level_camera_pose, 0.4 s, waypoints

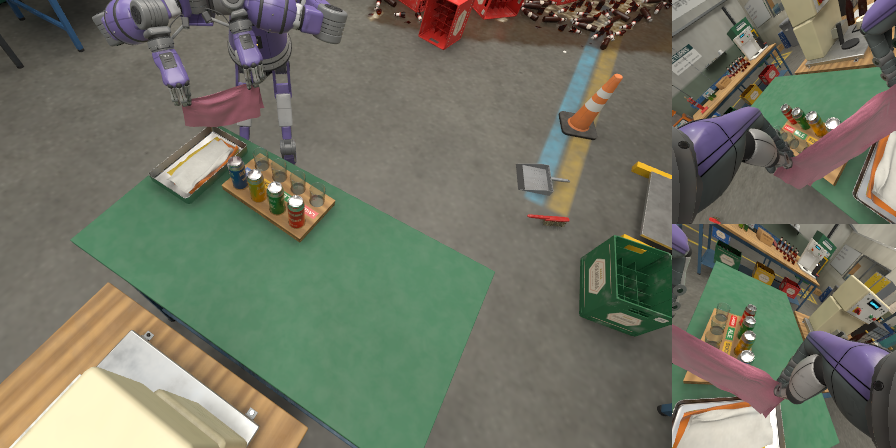R -387 717 854, -1 100 1, 45 1 -90, 0, tips 15 37 125, 17 51 126, 4 50 126, -13 47 122. L -219 717 948, 1 100 -1, -45 1 89, 0, tips 14 -44 125, 22 -55 127, 4 -54 125, -12 -47 122. Base. Camera 1035, 5 85 53, 100 -6 0
R403679464499600501545501410000t500500500i500500500m500500500r500500500 L445679487501600499455501589000t500500500i500500500m500500500r500500500 B500500500

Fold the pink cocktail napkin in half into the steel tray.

R403679464499600500545501410000t502523491i502485494m500494497 Lt503474489i498517493m501506497 B496438550
